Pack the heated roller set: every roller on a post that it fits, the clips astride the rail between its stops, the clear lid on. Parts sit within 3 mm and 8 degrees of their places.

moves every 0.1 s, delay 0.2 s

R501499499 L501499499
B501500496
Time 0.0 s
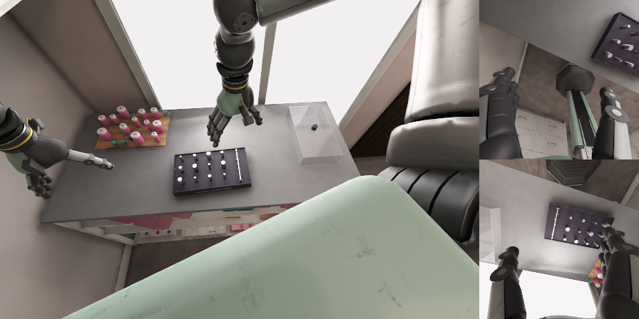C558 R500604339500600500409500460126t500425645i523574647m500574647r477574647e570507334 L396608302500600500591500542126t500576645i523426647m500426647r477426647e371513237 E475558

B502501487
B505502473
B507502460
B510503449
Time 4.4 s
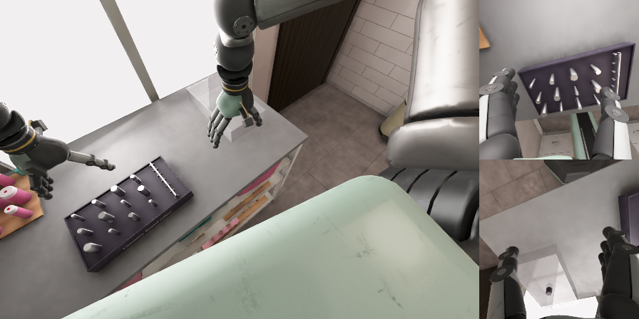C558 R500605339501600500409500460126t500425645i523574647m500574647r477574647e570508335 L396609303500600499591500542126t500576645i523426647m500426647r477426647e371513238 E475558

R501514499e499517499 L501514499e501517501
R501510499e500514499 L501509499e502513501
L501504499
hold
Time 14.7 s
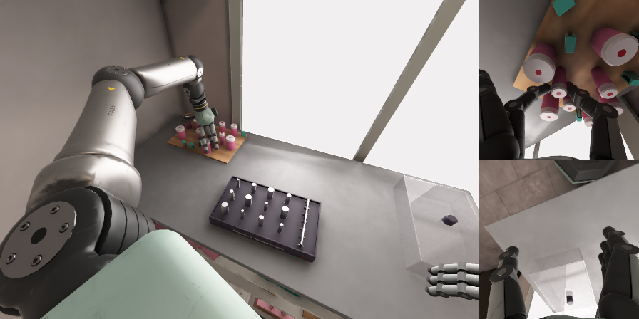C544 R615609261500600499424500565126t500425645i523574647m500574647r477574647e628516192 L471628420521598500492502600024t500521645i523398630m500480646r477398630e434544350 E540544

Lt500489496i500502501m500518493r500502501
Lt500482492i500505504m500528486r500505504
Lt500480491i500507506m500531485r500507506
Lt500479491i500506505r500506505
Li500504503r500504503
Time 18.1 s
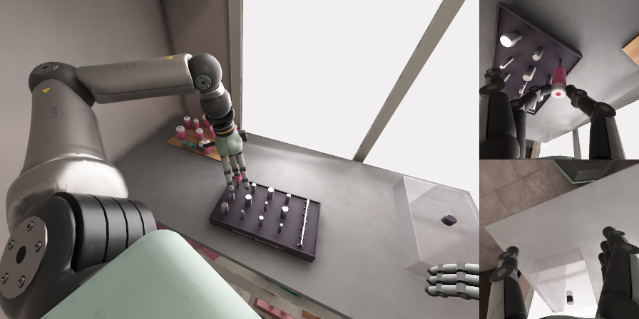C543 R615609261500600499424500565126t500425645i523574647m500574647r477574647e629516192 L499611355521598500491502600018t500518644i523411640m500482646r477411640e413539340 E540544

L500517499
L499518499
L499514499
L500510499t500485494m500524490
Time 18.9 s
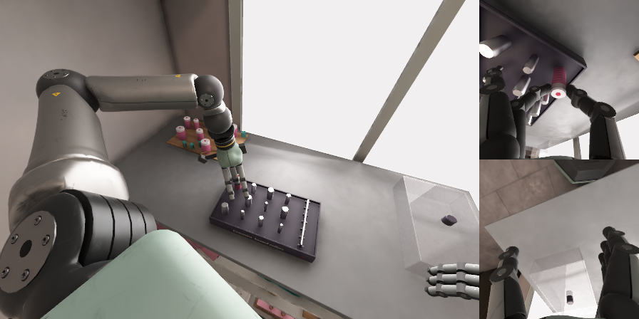C543 R615609261500600499424500565126t500425645i523574647m500574647r477574647e629516192 L499622355521598500491502600019t500518645i523411640m500481646r477411640e413542341 E540544

Lt500501500m500500499
Lt500503500m500498500
Lt500506500i500496497m500495500r500496497
Lt500507500i500494496m500495500r500494496
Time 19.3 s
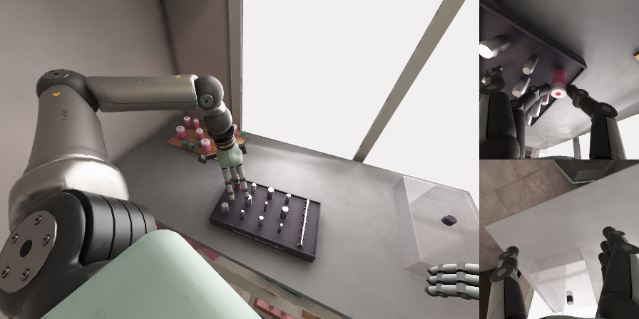C543 R615609261500600499424500565126t500425645i523574647m500574647r477574647e629516192 L499623355521598500491502600023t500521645i523411640m500479646r477411640e413543341 E540544

Lt500504500m500497500
L500494499i500491492r500491492
L500486499i500491493r500491493
L498483509
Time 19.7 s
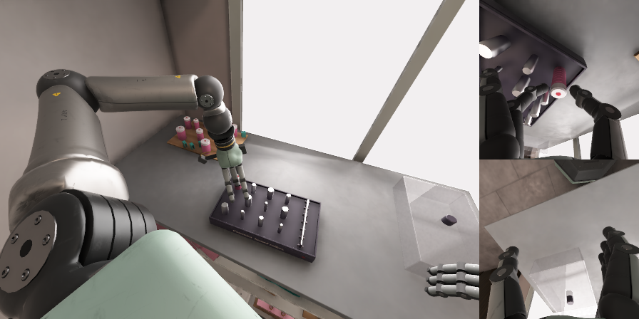C543 R615609261500600499424500565126t500425645i523574647m500574647r477574647e629516192 L499622355521598500491502600033t500526645i523406637m500475646r477406637e413543341 E540544

L495485528i500495496r500495496
L493491544t500504500m500496500e507492503
L493499551t500508500m500493500
L492503554t500509500m500492500
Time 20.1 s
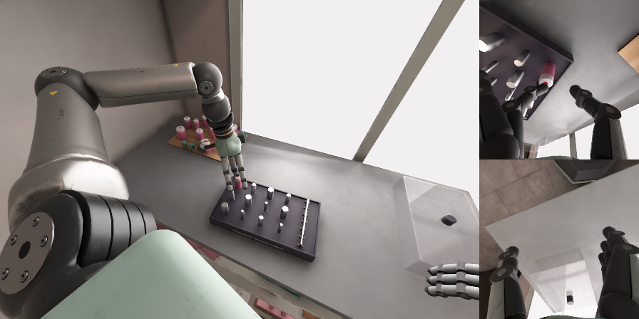C543 R615609261500600499424500565126t500425645i523574647m500574647r477574647e629516192 L498616366521598499491502600034t500526645i523397629m500475646r477397629e415540341 E540544

L491504553m500494500
L492504553
L492505553
L492505553
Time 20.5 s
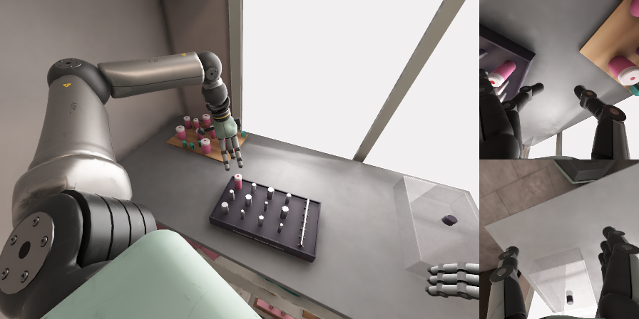C543 R615609261500600499424500565126t500425645i523574647m500574647r477574647e628516192 L494618389521598499491503600049t500534645i523397629m500467646r477397629e422538345 E540544

L492504552e538494513
L493503546
L494502535
L497501521
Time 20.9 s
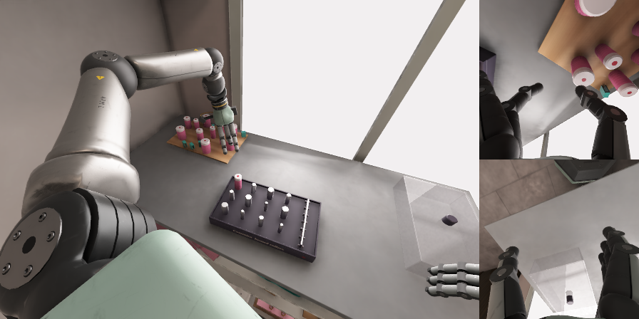C544 R615609261500600499424500565126t500425645i523574647m500574647r477574647e628516192 L491620410521598499491503600050t500535645i523397629m500467646r477397629e433536349 E540544

L498499508
hold
hold
hold
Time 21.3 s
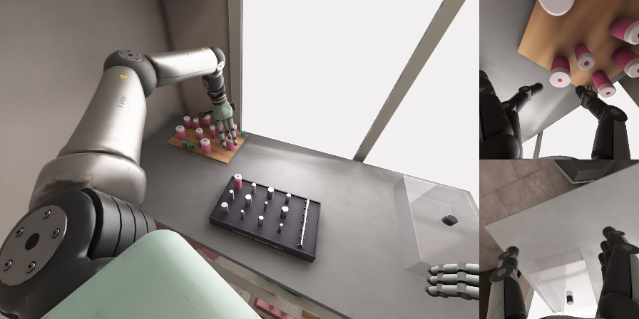C544 R615609261500600499424500565126t500425645i523574647m500574647r477574647e628516192 L490620418521598499491503600050t500535645i523397629m500467646r477397629e443536351 E540544

L500505498500500500500
L499511498
L499515498
L500514498t500498500m500501500
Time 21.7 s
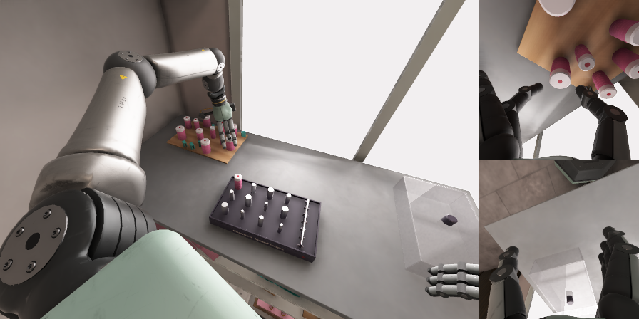C544 R615609261500600499424500565126t500425645i523574647m500574647r477574647e628516192 L490623418521598499491502600050t500535645i523397629m500467646r477397629e442538352 E540544

L500510498t500495500m500505500
L500505499
L499502499t500495500m500505500
Lt500495500m500505500
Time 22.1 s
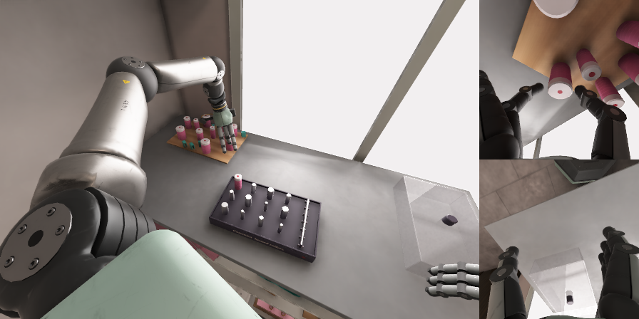C544 R615609261500600499424500565126t500425645i523574647m500574647r477574647e628516192 L490628418521598499491502600044t500532645i523397629m500470646r477397629e442540352 E540544

Lt500495500m500505500
L500499498t500495500m500505500
Lt500499500m500501500
Lt500492498i500502501m500512497r500502501
L500497499t500484495i500505504m500524491r500505504
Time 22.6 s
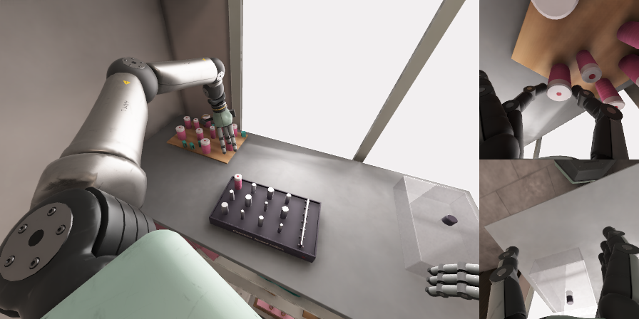C544 R615609261500600499424500565126t500425645i523574647m500574647r477574647e628516192 L489628418521598500491502600036t500528645i523397629m500474647r477397629e442540352 E540544

L501491498t500479492i500506505m500532486r500506505
L505484494500499500500i500506505r500506505
L518481484500494500500t500478492i500506505m500531487r500506505
L531483474500489501500i500506505r500506505
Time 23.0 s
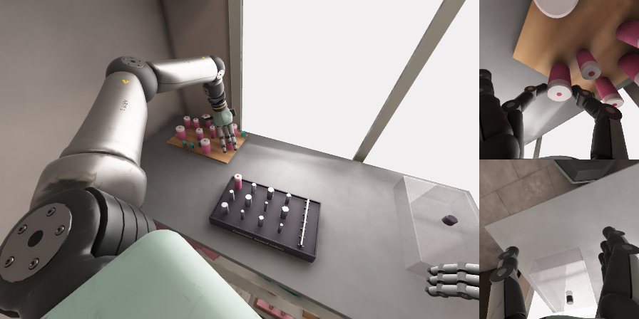C544 R615609261500600499424500565126t500425645i523574647m500574647r477574647e628516192 L490625417521598500490503600033t500526644i523403634m500476646r477403634e442539351 E540544

L536486468499485502500i500507505r500507505
L535488467499483502500i500507504r500507504e504494500
L532490468499483501500i500504502r500504502e505493500
L529490469499483501500i500504502r500504502
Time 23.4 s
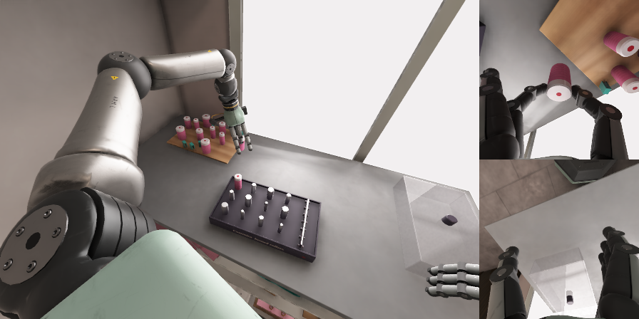C543 R615609261500600499424500565126t500425645i523574647m500574647r477574647e628516192 L503620407519598503473503596033t500526644i523409639m500476646r477409639e440537351 E540544

L525491469499482501500i500506503r500506503
L523491468500482501500
L521491467500482500500i500506503r500506503e508490499
L518491466500482500500i500505502r500505502e510488499
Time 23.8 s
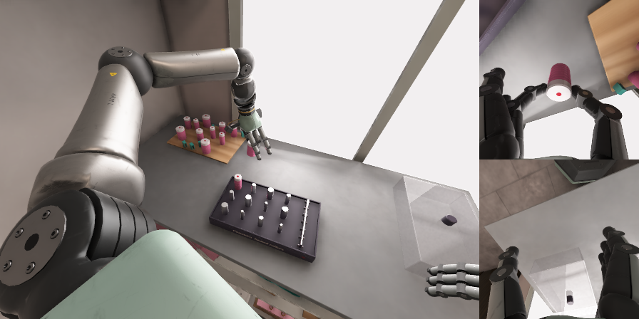C544 R615609261500600499424500565126t500425645i523574647m500574647r477574647e628516192 L516616392515599508446502584033t500526644i523417643m500476646r477417643e442535351 E540544

L515491465500482500500e509489499
L514491464500482500500e510485498
L510491463499482500500e510483497
L509490461500482499500e511482496
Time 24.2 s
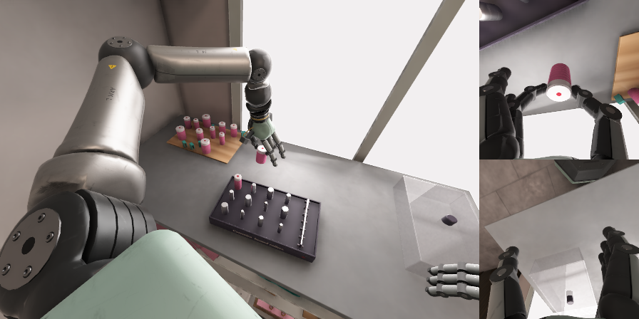C543 R615609261500600499424500565126t500425645i523574647m500574647r477574647e628516192 L522613379513599512428501569033t500526644i523421644m500476646r477421644e444531350 E540544

L507491459500482499500e512481495
L506491456500482499500e514477493
L504491454501483499500e516481494
L502492453501483500500e518481494
